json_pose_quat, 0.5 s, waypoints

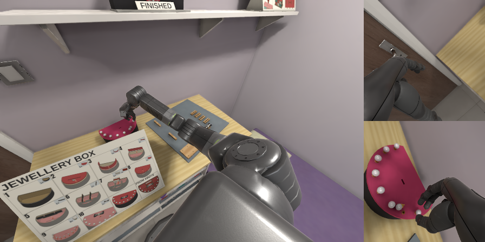R 640 -253 122, 6 -15 -99, 91 41 -1, 17, tips 15 31 124, 24 63 125, 6 63 125, -10 40 66, -21 39 60. L 658 378 280, -1 0 -100, -89 45 1, 96, tips 15 13 123, 23 -104 125, 6 -106 126, -10 -40 66, -21 -39 59. Base. Head -47 43. Camera 63 -60 629, 47 -54 -70, -73 -68 2
{"right": {"position": [0.640, -0.253, 0.122], "rotation": [0.067, 0.542, 0.836, -0.049], "gripper": 0.017, "thumb": [0.015, 0.031, 0.124], "index": [0.024, 0.063, 0.125], "middle": [0.006, 0.063, 0.125], "ring": [-0.010, 0.040, 0.066], "little": [-0.021, 0.039, 0.060]}, "left": {"position": [0.658, 0.378, 0.280], "rotation": [0.005, 0.522, -0.853, -0.004], "gripper": 0.096, "thumb": [0.015, 0.013, 0.123], "index": [0.023, -0.104, 0.125], "middle": [0.006, -0.106, 0.126], "ring": [-0.010, -0.040, 0.066], "little": [-0.021, -0.039, 0.059]}, "base": [0.000, 0.000, 0.000], "head": [-0.826, 0.755]}

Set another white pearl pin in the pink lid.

{"right": {"position": [0.623, -0.233, 0.126], "rotation": [0.241, 0.313, 0.915, -0.083], "thumb": [0.015, 0.031, 0.125], "ring": [-0.010, 0.040, 0.065]}, "left": {"position": [0.658, 0.378, 0.281], "index": [0.023, -0.105, 0.125]}}
